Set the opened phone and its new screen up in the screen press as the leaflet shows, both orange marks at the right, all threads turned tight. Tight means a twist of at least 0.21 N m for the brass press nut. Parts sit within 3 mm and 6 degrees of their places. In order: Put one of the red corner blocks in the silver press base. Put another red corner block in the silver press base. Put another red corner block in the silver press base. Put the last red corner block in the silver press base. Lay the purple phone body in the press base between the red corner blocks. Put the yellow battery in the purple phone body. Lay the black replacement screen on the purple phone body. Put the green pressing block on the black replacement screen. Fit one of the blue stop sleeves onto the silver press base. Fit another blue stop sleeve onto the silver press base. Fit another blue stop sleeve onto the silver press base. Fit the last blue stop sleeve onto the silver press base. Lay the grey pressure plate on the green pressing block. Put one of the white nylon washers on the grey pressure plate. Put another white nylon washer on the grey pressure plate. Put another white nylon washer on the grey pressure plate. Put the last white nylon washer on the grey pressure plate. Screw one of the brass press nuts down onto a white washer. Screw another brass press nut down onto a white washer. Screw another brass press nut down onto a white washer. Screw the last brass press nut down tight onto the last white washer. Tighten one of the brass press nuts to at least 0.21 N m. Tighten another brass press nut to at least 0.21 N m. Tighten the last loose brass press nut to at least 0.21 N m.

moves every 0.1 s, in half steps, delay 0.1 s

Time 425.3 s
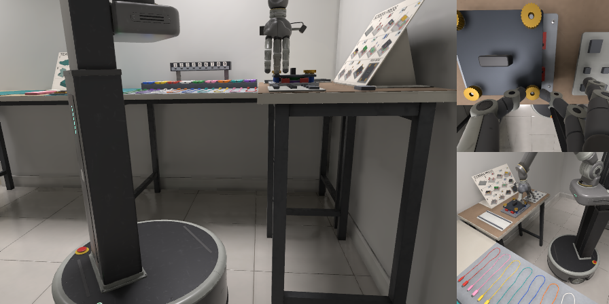C515 R542501549500600500480500402023t500475675i530602673m500521677r470602673e476358552

R500498498500556500500
R500498498500556500500i500496502r500496502
R498498498500556500500
R498498498500556500500
R498500498500556500500
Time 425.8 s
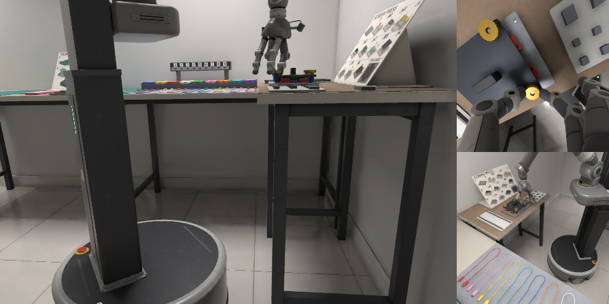C515 R542501549500600500433500426023t500475675i530595676m500521677r470595676e473361559

R502500494500556500500
R503498492500558500500
R500500494500554500500
R500500496498532500500
hold
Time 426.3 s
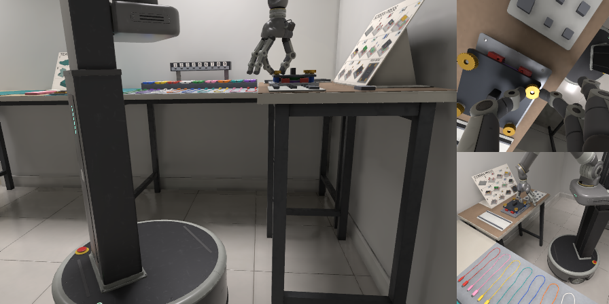C515 R542501550500600501405500468022t500475675i530595677m500520677r470595676e471366566

R501500492
hold
R500500498500500500500
hold
hold
hold
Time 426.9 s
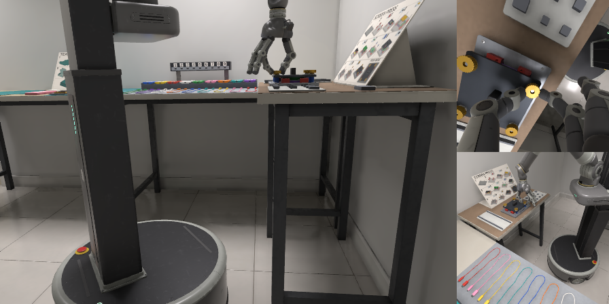C515 R542501550500600500404500471022t500475675i530595677m500520677r470595676e470366567

R500500500500500500500
hold
hold
hold
R500500500
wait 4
R500500494t500512496m500482493
R501500488500496498500t500501500m500498500
R501500488500490498500t500499500m500501500
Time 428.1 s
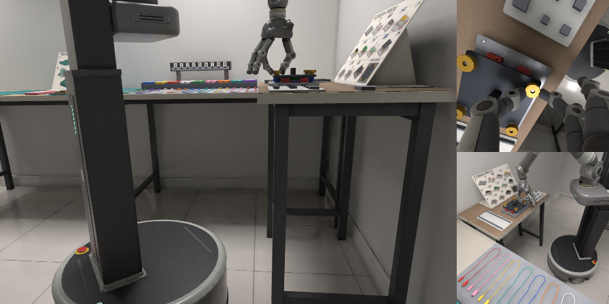C515 R542501550500600501405500470022t500476675i530595677m500521678r470595676e470367567

R501500490498480500500t500498500m500502500
R500500494498450500500t500497499m500503499
R500500498500420500500t500496499i500507497m500506499r500507497
R500500498500406500500t500495500i500517491m500506500r500516491
R500498498500404500500t500495500i500522486r500517490
